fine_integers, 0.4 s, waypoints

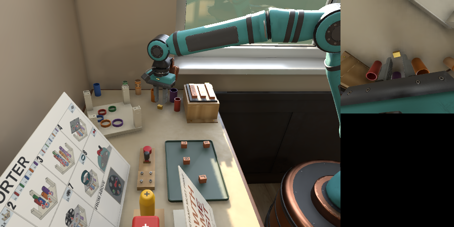R 840 -295 43, 0 0 -100, 86 -51 0, 27. Camera 871 588 572, -7 -82 -56, -100 6 3
83962,-29473,4343,-27279,-15561,31,2660

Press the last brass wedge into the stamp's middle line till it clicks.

84050,-29481,3774,-27196,-15682,29,2660
